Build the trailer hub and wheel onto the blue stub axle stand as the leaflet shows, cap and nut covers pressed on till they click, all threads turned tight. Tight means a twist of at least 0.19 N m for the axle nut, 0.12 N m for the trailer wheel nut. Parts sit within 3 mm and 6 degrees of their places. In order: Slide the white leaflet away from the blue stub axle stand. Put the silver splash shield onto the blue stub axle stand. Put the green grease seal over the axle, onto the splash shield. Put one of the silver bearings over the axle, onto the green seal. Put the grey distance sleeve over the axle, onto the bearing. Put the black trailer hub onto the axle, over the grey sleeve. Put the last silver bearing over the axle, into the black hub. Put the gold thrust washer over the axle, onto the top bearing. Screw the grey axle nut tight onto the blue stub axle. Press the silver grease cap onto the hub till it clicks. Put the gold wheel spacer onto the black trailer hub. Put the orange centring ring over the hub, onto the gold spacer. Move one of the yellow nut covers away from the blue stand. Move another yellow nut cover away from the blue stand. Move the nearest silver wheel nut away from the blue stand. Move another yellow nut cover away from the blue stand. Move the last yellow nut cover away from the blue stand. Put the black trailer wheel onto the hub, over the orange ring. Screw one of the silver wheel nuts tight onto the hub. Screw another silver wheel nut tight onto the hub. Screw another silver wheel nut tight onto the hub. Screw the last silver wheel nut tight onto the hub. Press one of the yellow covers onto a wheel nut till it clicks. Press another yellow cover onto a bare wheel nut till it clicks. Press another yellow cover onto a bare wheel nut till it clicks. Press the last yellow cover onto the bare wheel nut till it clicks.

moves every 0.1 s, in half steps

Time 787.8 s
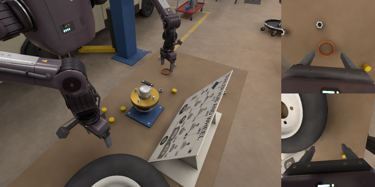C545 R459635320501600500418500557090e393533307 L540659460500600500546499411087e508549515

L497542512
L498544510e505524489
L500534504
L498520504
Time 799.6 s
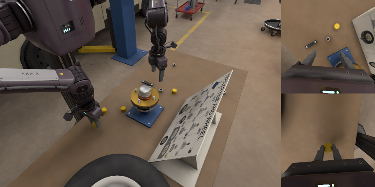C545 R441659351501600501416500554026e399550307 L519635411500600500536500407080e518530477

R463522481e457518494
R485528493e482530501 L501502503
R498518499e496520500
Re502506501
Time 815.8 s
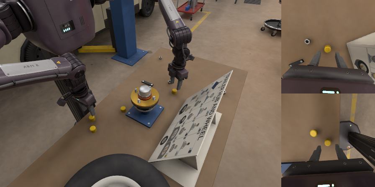C545 R433654366500600501415500553048e401554307 L546655411500600499546500411048e520547470

L498518504
L498534505
L498540505
L498538504
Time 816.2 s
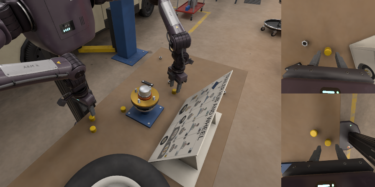C545 R433654366500600501415500553048e401554307 L546662411500600500546500411048e520551469

L497534503
L497526501
hold
L499502502
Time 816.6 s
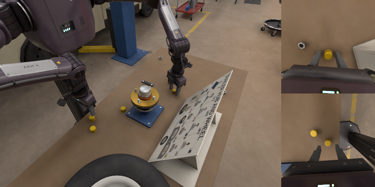C545 R433654366500600501415500553048e401554307 L546667411500600500546500411048e520554468

hold
L497500501500500500468
L497498501
hold
hold
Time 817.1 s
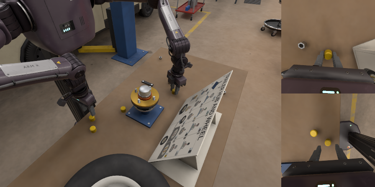C545 R433654366500600501415500553048e401554307 L546667411500600500546500411029e520554467

hold
hold
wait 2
L497478501
L500460504
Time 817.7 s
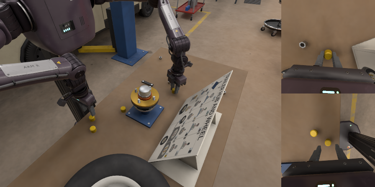C545 R433654366500600501415500553048e401554307 L546664411500600499546499411027e520554468

L514462513
L528476526
L543490537
L544504538e500500500
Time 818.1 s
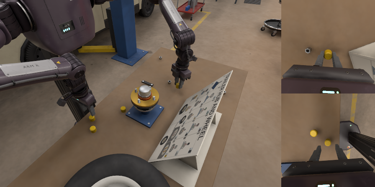C545 R433654366500600501415500553048e401554307 L553660417500600499546500411027e520551472

L530518527
L512522512
L500516504
hold
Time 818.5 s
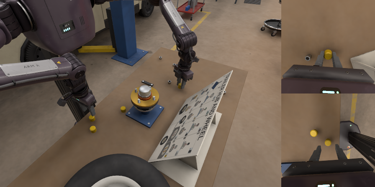C545 R433654366500600501415500553048e401553307 L556664420500600500546500411027e520552471

hold
hold
L497508501
L497516501
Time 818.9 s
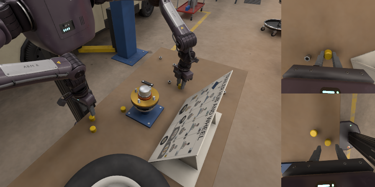C545 R433654366500600501415500553048e401553307 L556666420500600500546500411027e520553471

L497514501
hold
L497500501
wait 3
L499498502500500500521
hold
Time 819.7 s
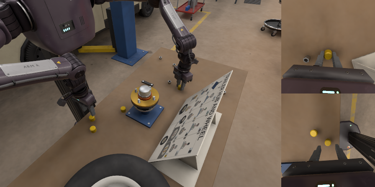C545 R433654366500600501415500553048e401553307 L556667420500600500546500411027e520554470

hold
hold
hold
hold
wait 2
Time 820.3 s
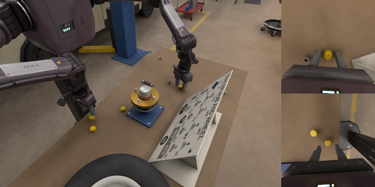C545 R433654366500600501415500553048e401553307 L556667420500600500546500411048e520554470

R511490505499482497500 L497484501
R527480512496462494500e535484509 L497466501
R547482521493440492500e563482520 L497452501
R566488528490424493500e583484531 L499448502
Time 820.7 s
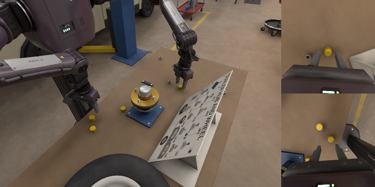C545 R439651368504600498404504528048e408551309 L556661420500600500546500411048e520551472

R578494531488416492500e586486539 L499456502
R577498533485414493500 L497470501
R576502532485414495500 L497484501
R574506531484416497500
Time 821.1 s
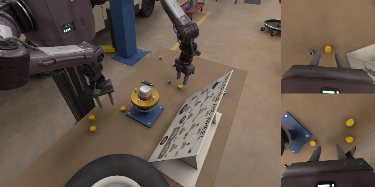C545 R457651375511599493407507463048e427548319 L556654420500600499546499411048e520547475

R568512529484422497500e565490551
R559514524484432497500
R539516515488450497500
R520516509492468499500
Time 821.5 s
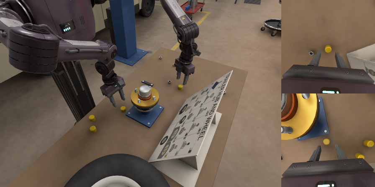C545 R470654381517598488437501423048e438547329 L556655420500600499546500411048e520547474

R506508501496484498500
hold
R496500500500500500500
R497500501
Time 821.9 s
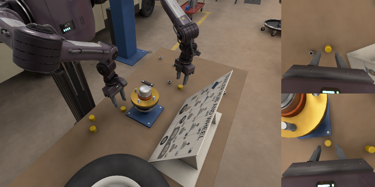C545 R471655381518598488443500418048e439548331 L556654420500600500546500411048e520547474

hold
R498500499
R499512497
R502528496
